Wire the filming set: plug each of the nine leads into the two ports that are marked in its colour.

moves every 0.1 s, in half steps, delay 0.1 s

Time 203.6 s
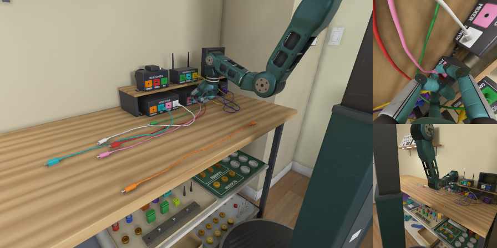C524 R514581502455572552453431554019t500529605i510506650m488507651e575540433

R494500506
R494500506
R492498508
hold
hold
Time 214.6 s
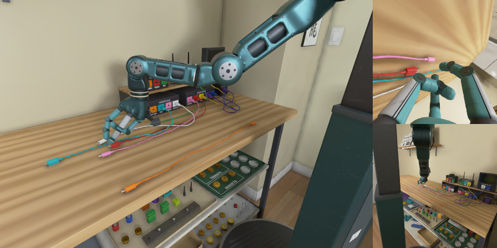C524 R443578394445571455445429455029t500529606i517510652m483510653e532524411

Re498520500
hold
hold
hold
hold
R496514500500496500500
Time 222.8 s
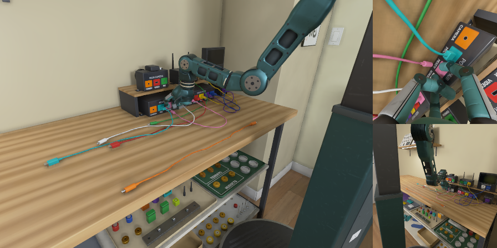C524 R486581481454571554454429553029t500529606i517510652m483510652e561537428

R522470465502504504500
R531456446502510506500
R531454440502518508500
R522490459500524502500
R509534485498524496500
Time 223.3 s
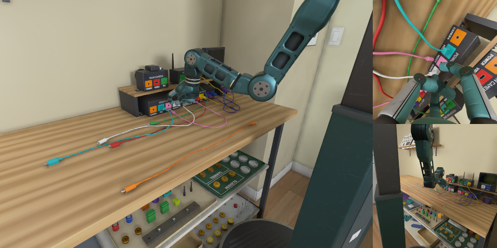C524 R492572471455568558461427556029t500529606i517510652m483510652e568541422

R496550504496518494500
R491544511498508496500
R495526510498502498500
R500512506
R500502502500500500500
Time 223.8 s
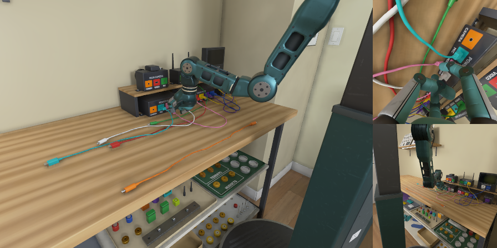C524 R492582471466571562466429562029t500529606i517510652m483510652e566541422

hold
hold
hold
R502514500500496500500
R506526502500492500500
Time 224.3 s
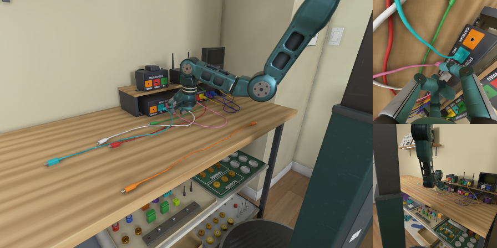C524 R492582471466570562466429562029t500529606i517510652m483510652e566540422

R506528502
R502522502
R500516500
R500510500
hold
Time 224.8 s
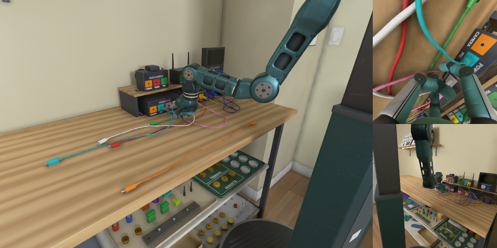C524 R493588472464571561464429561029t500529606i517510652m483510652e568541422

hold
hold
Ri501501501m501500500
hold
hold
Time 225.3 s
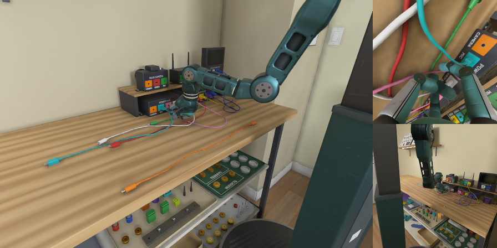C524 R493588472464570561464429561029t500529606i517510652m483510652e568541421

Ri492496500m509495500
Ri482490491m518490491
hold
Ri492495495m509494494
Ri501499500m500498499
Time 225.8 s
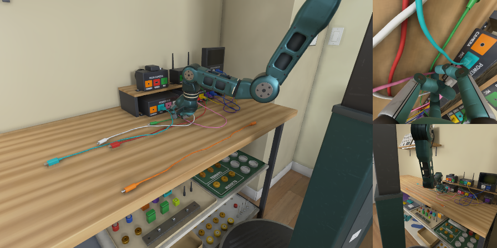C524 R493588472463570561464429560016t500529606i508505649m492505650e568541422

Ri504499501m498498500
Ri506499502m496498501
hold
hold
Ri501501501
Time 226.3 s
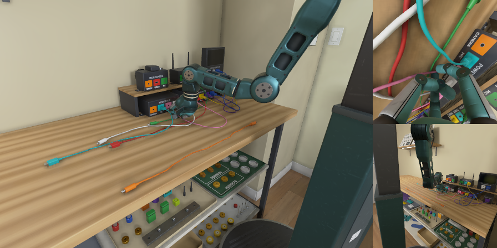C524 R493588472464570561464429560018t500529606i510506650m490506650e568541421

hold
hold
hold
R500504500m500501500
R502504498i499500500
R504504496
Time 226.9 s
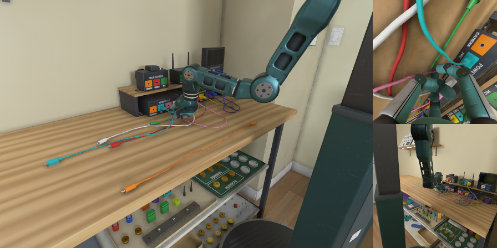C524 R493588472464570561464429560018t500529606i510506650m490506650e568541421

R506504494t500500499m501500500
R508504492m505497498
R509504489m506496497
R509504489
R508504492i497498499m503498499
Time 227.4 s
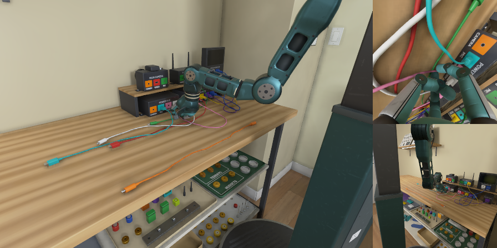C524 R494588470463570561464429560017t500529605i511506651m492504649e569542421

R506504494t500500501i494496498
Ri493495497m501499500
Ri493495497
hold
Rm502499499
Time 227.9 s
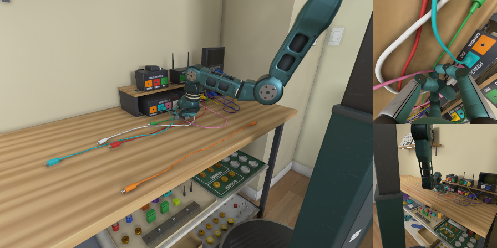C524 R495588469463570561464429560016t500529606i509505651m493504649e570542420

Rt500500499i508505500m491505503
Ri510506499m490506503
Rt500500499m489506504
Ri507504500m486508504
Rt500500501i502501500m486508503
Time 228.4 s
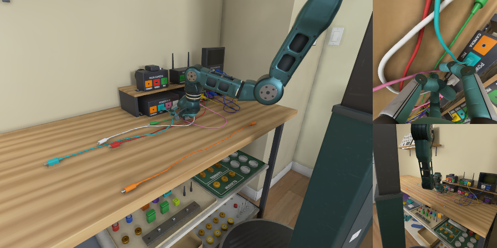C524 R495588469464570561464429561029t500529605i518510650m484510652e571542420

Ri499500500m491505501
Ri498499501m503498499
R500498500500498500500i498499502m508495499
Rm508495499
R500500500m505497499
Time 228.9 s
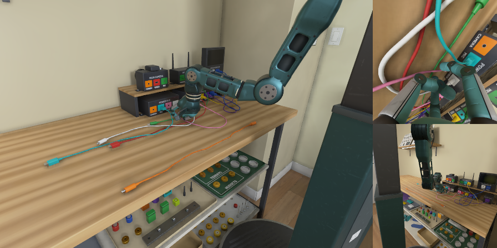C524 R495588469463571561463429560033t500529606i518510652m479512654e571542420

hold
Rm502499499
Rm503498498
Rm504498498
Rm504498498
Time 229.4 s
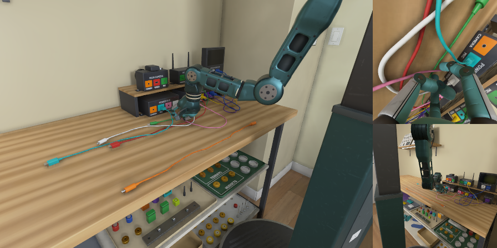C524 R495588469463571561463429560029t500529606i517510652m483510652e571542420

hold
R498494502m501500500
R495480510m499501502
R491468515m497501502
R491466515m498501501
